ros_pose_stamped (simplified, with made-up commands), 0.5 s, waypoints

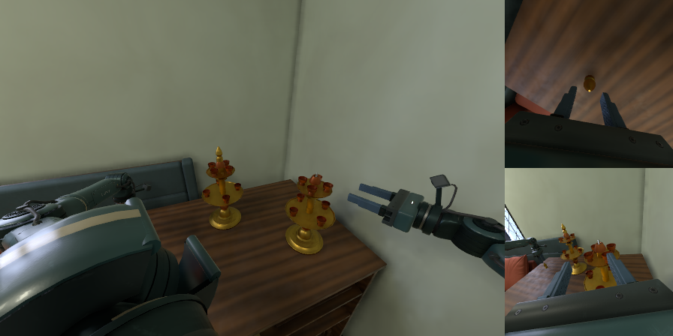R 564 160 343, 3 100 -7, 100 -3 0, 65. L 67 772 91, -1 1 -100, 12 -99 -1, 44. Base. Head 49 27. Camera 90 69 619, 59 67 -46, 75 -66 0
right_pose: {position: {x: 0.5644, y: 0.1602, z: 0.3426}, orientation: {x: -0.525, y: -0.511, z: -0.488, w: 0.474}}
right_gripper: {position: 0.0652}
left_pose: {position: {x: 0.0671, y: 0.7720, z: 0.0906}, orientation: {x: -0.998, y: -0.059, z: 0.002, w: 0.007}}
left_gripper: {position: 0.0444}
base: {forward: 0.0000, left: 0.0000, turn_left: 0.000}
head: {pan: 0.849, tilt: 0.479}

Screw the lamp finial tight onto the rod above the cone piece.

right_pose: {position: {x: 0.5644, y: 0.1602, z: 0.3427}, orientation: {x: -0.525, y: -0.511, z: -0.488, w: 0.474}}
left_pose: {position: {x: 0.0647, y: 0.7729, z: 0.0195}, orientation: {x: -0.998, y: -0.059, z: 0.002, w: 0.007}}
